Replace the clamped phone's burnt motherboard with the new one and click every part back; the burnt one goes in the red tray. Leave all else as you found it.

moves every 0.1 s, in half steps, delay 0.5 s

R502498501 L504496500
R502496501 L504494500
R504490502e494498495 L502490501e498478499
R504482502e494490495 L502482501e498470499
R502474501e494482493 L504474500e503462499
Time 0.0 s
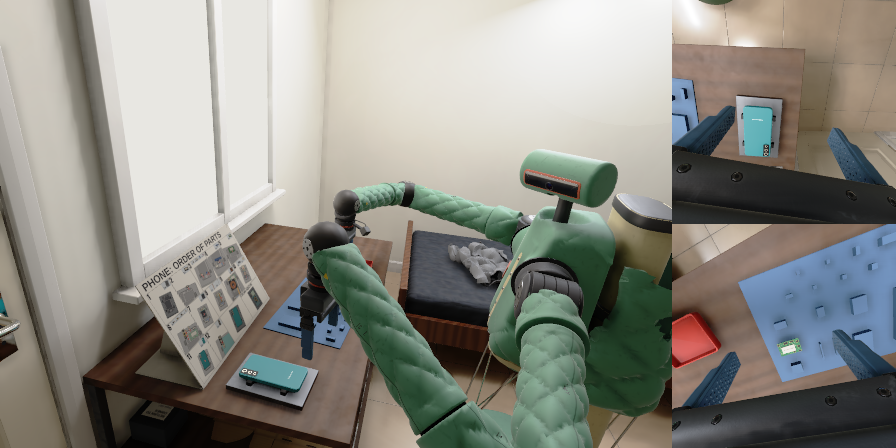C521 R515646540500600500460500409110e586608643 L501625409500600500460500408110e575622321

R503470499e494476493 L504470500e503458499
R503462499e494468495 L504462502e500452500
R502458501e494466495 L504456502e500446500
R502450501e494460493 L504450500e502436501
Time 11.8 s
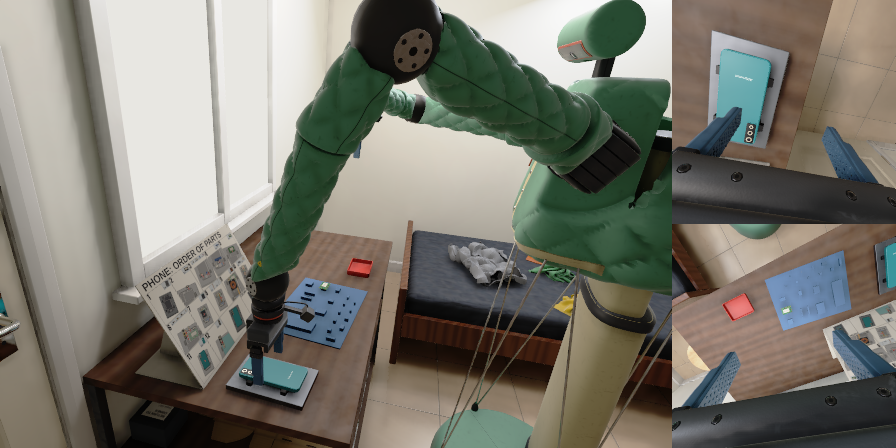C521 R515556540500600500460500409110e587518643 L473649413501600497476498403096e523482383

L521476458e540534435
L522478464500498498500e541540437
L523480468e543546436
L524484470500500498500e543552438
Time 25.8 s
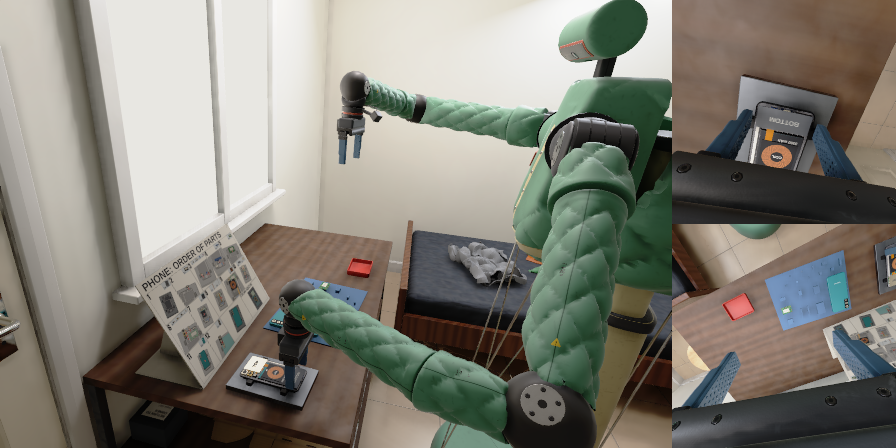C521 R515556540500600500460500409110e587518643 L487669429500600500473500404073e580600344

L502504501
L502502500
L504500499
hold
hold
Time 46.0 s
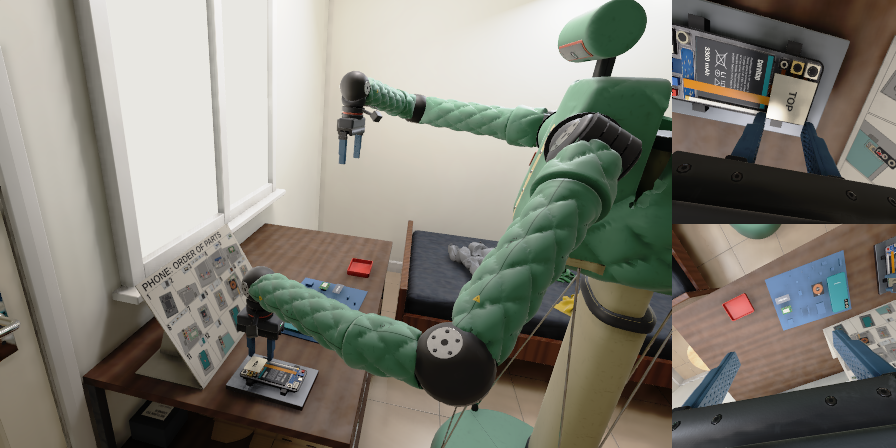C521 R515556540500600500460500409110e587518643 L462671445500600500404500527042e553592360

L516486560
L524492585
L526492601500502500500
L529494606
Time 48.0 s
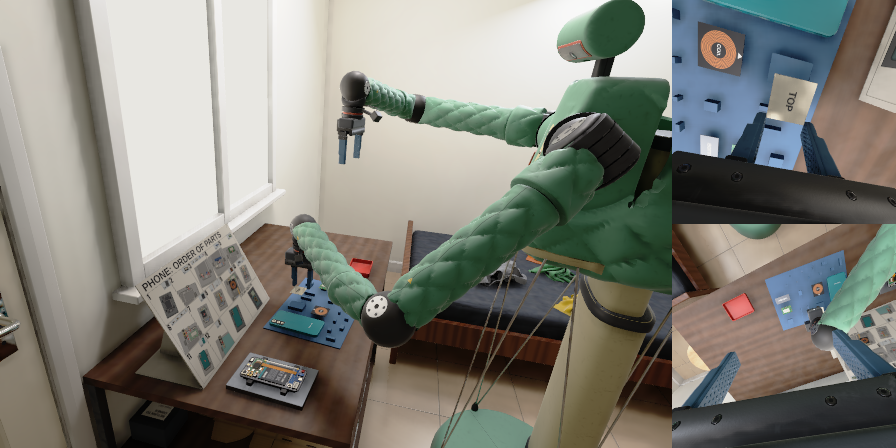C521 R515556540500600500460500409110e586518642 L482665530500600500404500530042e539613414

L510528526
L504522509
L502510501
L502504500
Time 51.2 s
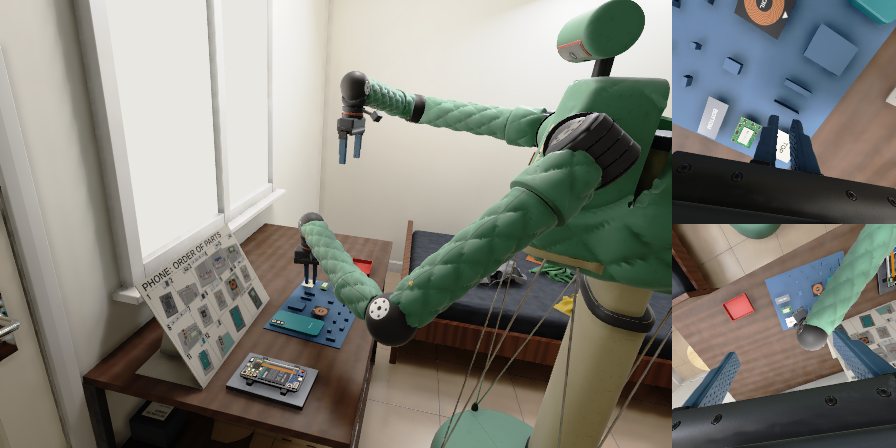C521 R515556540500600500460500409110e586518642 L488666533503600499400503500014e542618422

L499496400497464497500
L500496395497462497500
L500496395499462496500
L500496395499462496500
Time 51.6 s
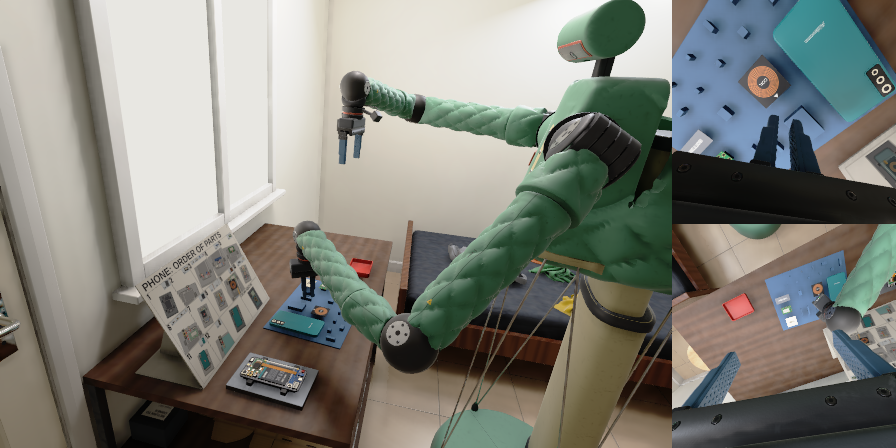C521 R515556540500600500460500409110e586518642 L488665509505600499404505471014e548619403

L497498394497464497500
L498500396497464495500
L498498398497464497500
L500500395497462497500
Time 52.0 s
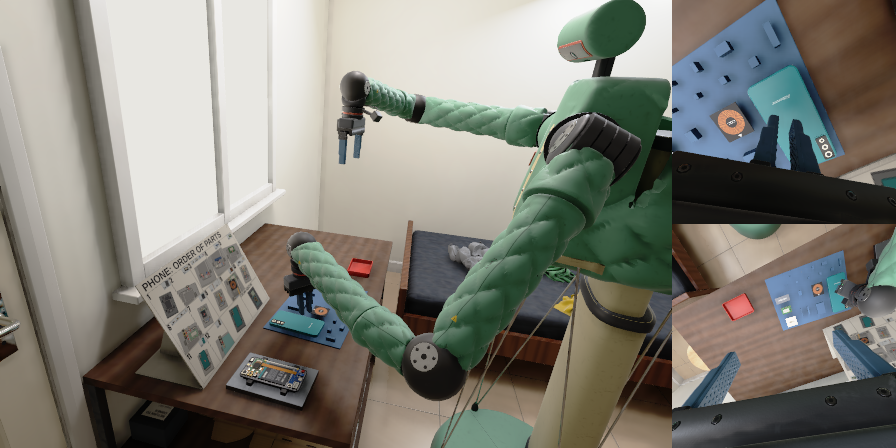C521 R515556540500600500460500409110e586518642 L487665486508600500416507446014e556617385

L501500399497464497500
L498502406497464497500
L499504418499464496500
L501508436500470498500
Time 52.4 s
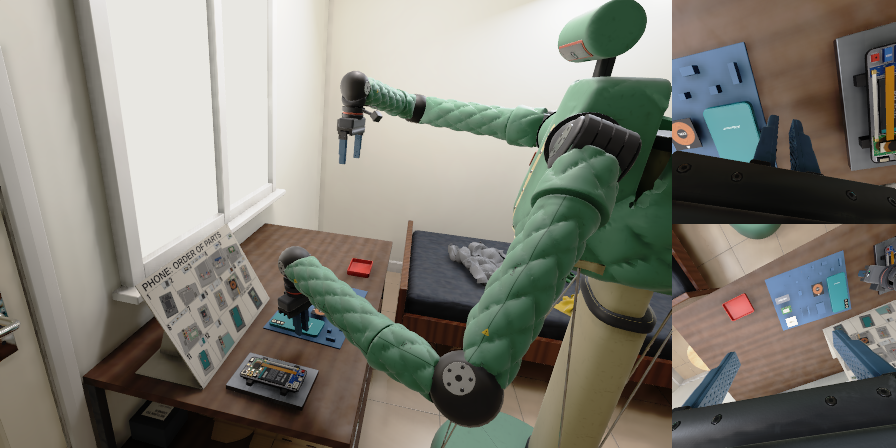C521 R515556540500600500460500409110e586518643 L487665462511599502435509424014e564613369

L502510454498476499500
L501508479498488499500
L501506494
hold
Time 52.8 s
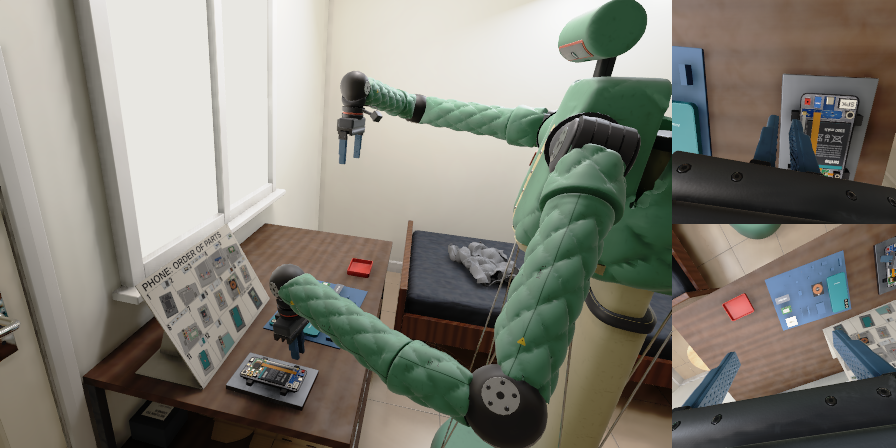C521 R515556540500600500460500409110e587518643 L486666441513599504459509409014e573607356

hold
hold
L504500499500498502500
L504504501
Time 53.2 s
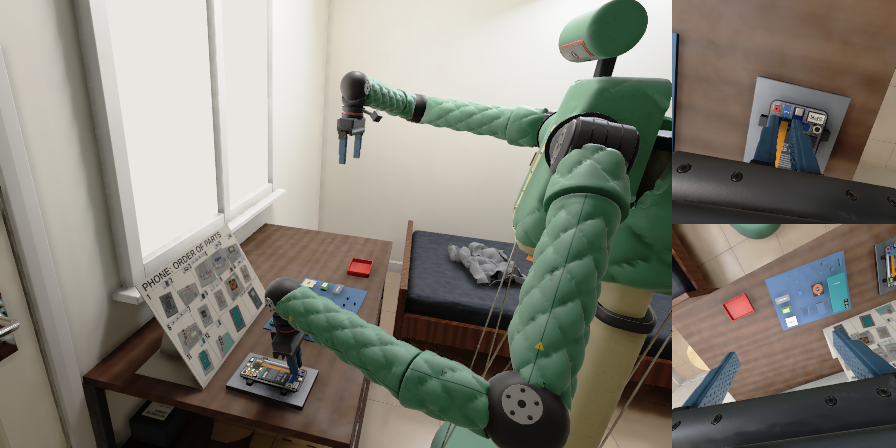C521 R515556540500600500460500409110e587518643 L486668432514599505473509404014e578606351

L502506501500498500500
L502506501
L502504500
L502500500
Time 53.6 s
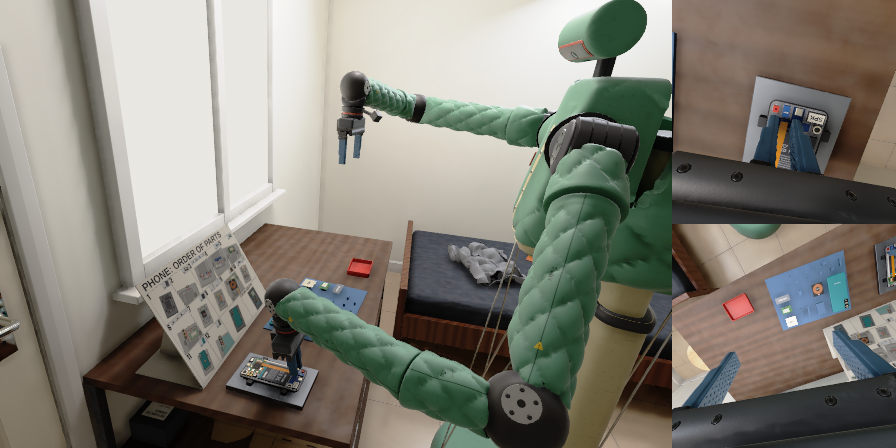C521 R515556540500600500460500409110e587518643 L486669432514599505473509404014e578606351

hold
hold
L502498501500500500486
hold
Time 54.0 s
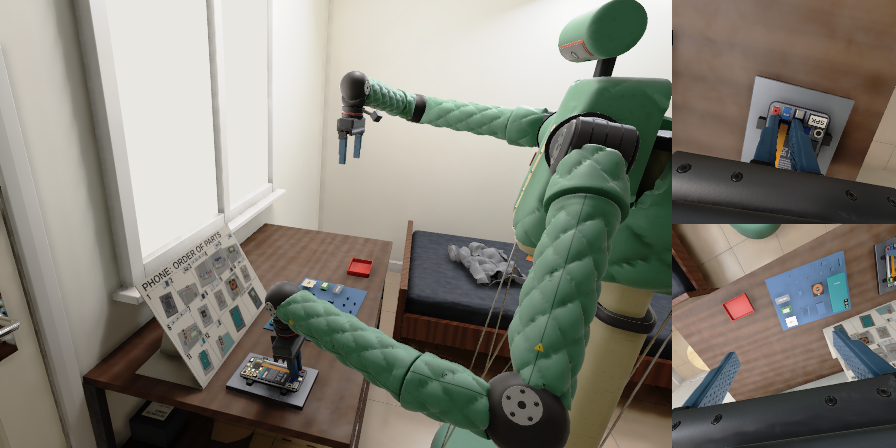C521 R515556540500600500460500409110e587518643 L486671432514599505474509404014e578607351

hold
hold
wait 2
L502482500
L504468501
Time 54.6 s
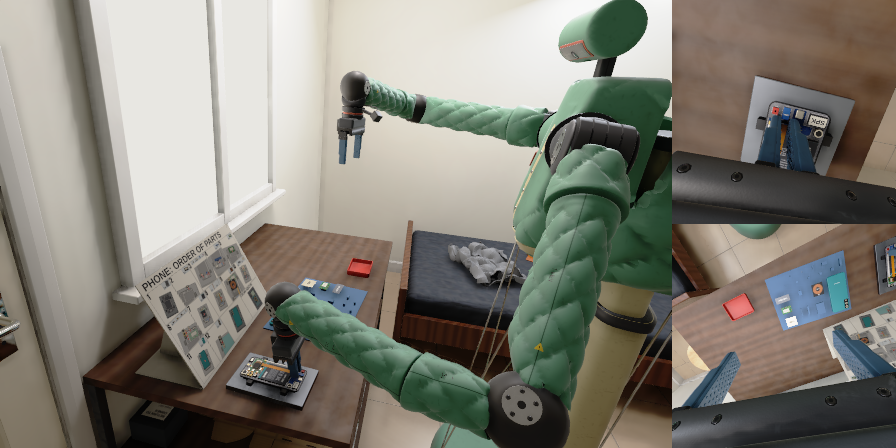C521 R515556540500600500460500409110e586518643 L486671432514599505474509404008e578607351

L504460501
L506466507
L512474532
L520484559500502500500
L528492582
L530494592
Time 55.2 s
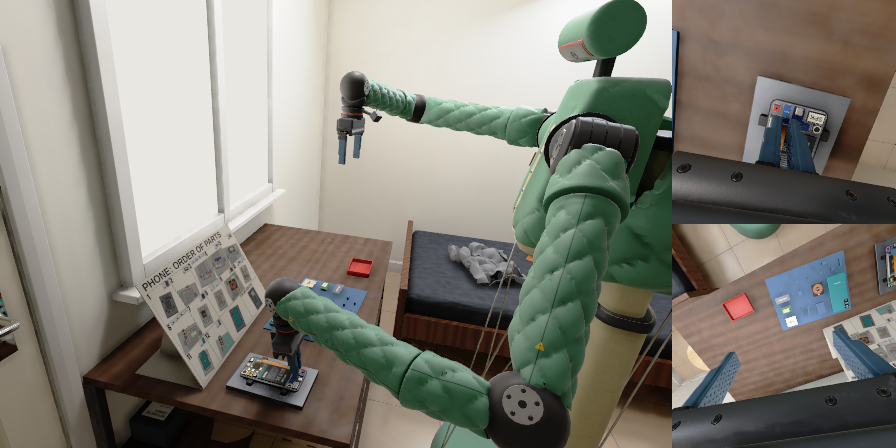C521 R514556540500600500460500409110e587518643 L486667432514599505474509404008e578606351

L534496599500502500500
L534498601
L534500601500502500500
L533500597
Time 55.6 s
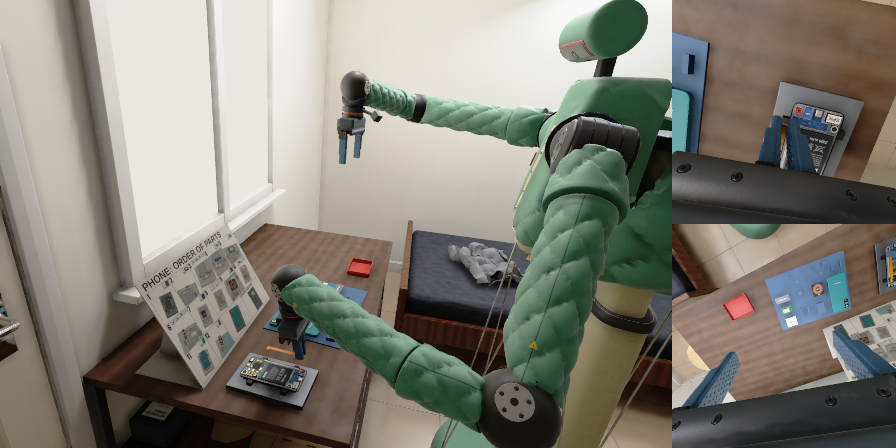C521 R515556540500600500460500409110e587518643 L489663441514599505473509404008e576607353

L533500597
L534502601500502500500
L533504597
L531506597
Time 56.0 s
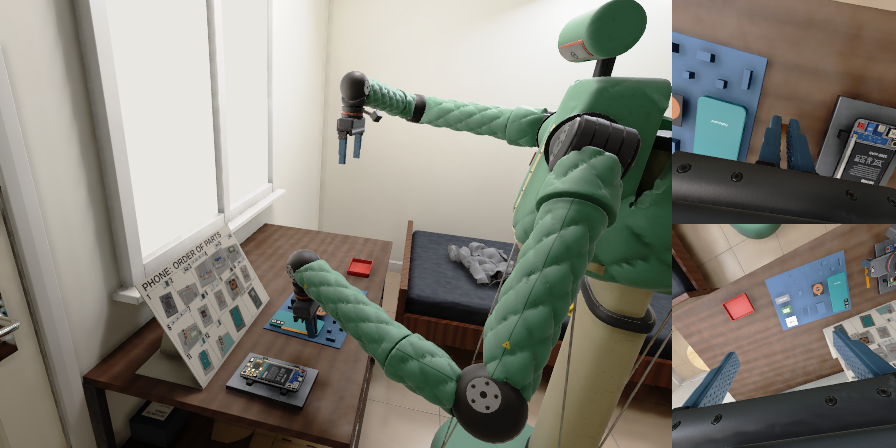C521 R515556540500600500460500409110e586518643 L496663463514599505472508404008e573615365

L534510599502502501500
L533512595
L531518589500502500500
L523524573
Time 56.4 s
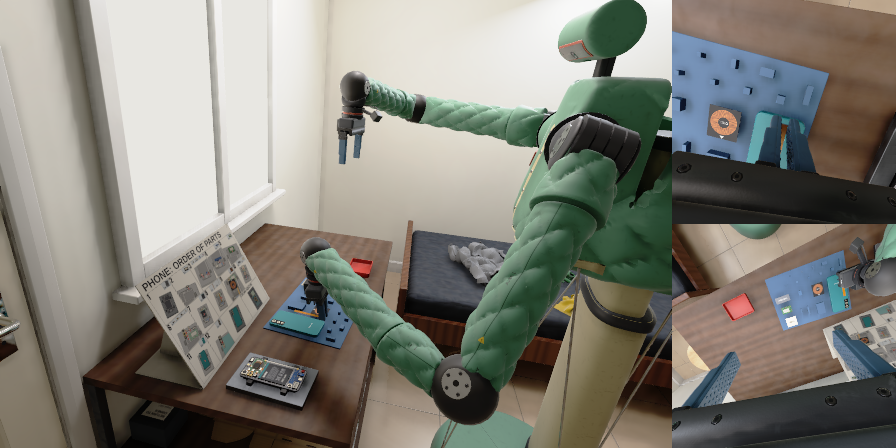C521 R515556540500600500460500409110e586518643 L502664485514599504471508405008e569624379

L516536543
L506538515
L502528501502502501500
L502512500
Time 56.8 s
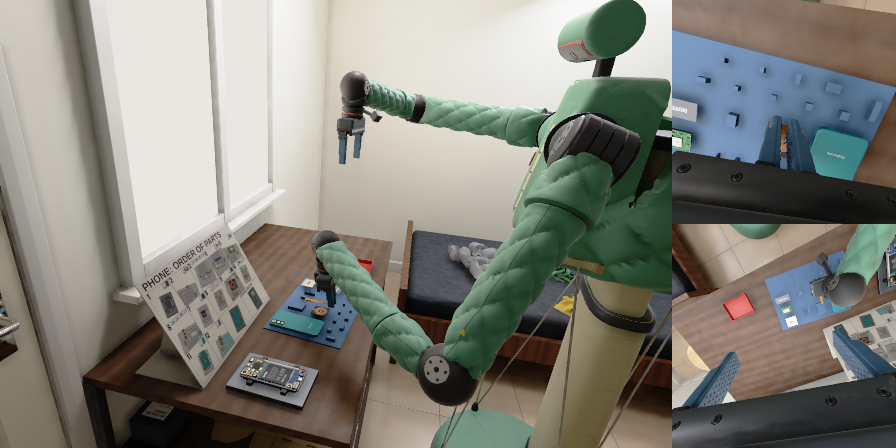C521 R515556540500600500460500409110e586518642 L508667506514599505470509405008e567631396

L502502500500500500500
hold
L502498501
hold
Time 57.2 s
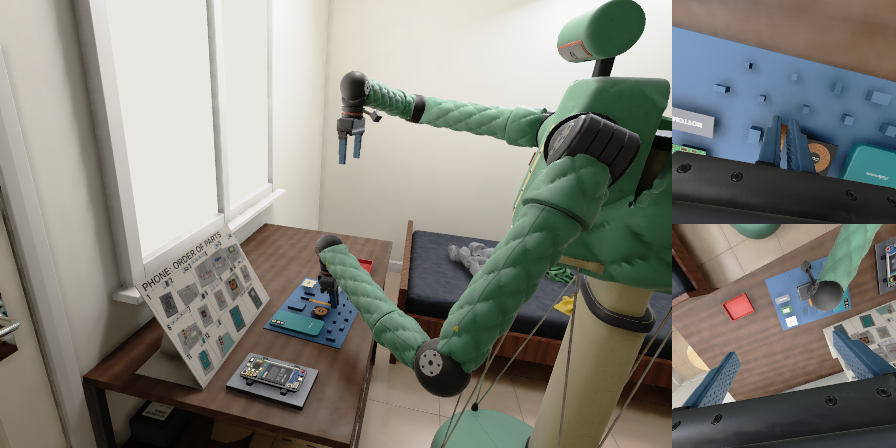C521 R515556540500600500460500409110e586518642 L511675514514599504469509405008e568635404

hold
hold
L504500499
L504502499
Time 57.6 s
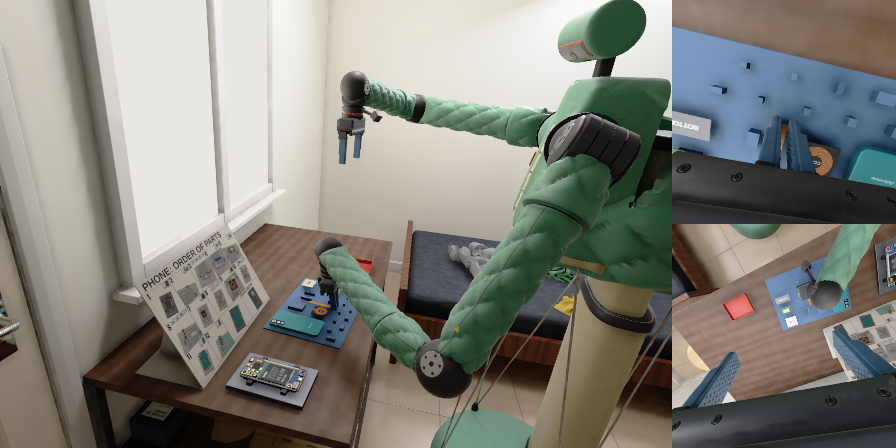C521 R515556540500600500460500409110e586518642 L511676514514599505469509405008e568635404

hold
L502498501498500500510
L502498501498500500506
hold
hold
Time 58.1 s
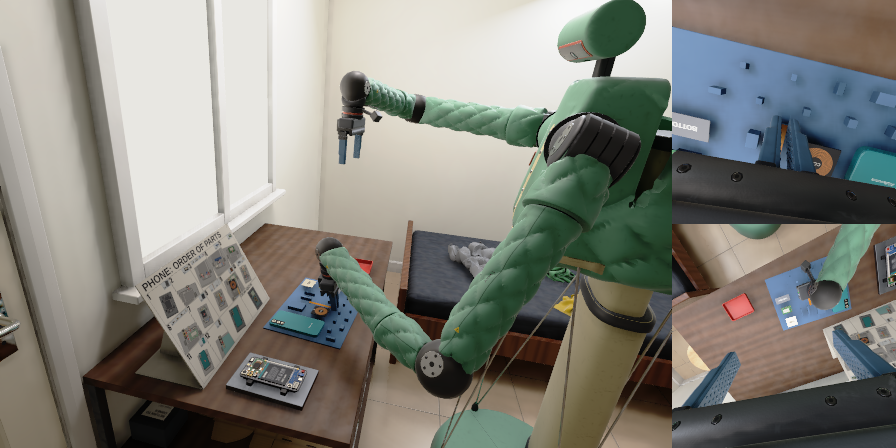C521 R515556540500600500460500409110e586518642 L511677514514599505469509405008e568635404

L502494500
L502484500
L502470500500502500500
L497456488502510501500
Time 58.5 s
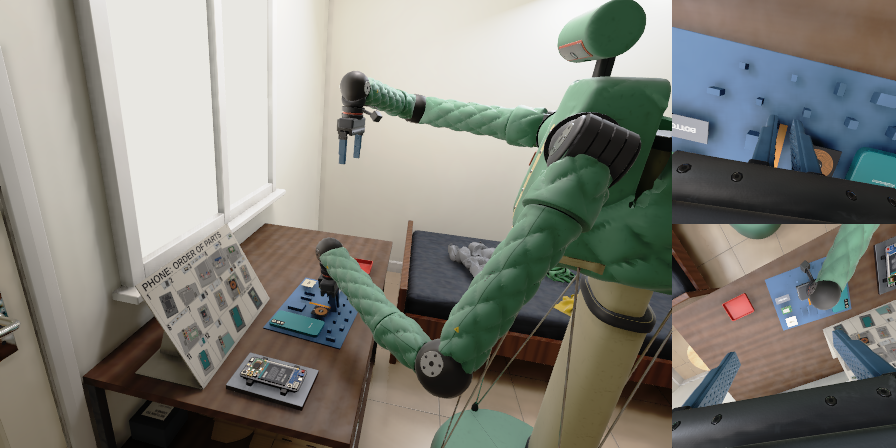C521 R515556540500600500460500409110e586518642 L511677514514599504469508405015e568635404

L490452474503518503540
L480462458503526503540
L475476444503532503540
L473484437503534503540
